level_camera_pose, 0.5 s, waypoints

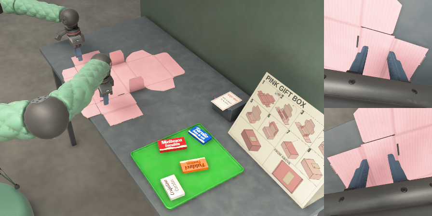R -263 1010 1208, -7 99 15, -44 -17 88, 40. L -433 1009 1541, 8 99 -15, -45 17 88, 40. Base. Camera 1077, 0 66 75, 100 1 0
R434752552493599515456483588040 L392752635508599485455517588040 B500500500

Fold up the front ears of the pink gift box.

R423757545496600508455490589040 L379757630505599491455510589040
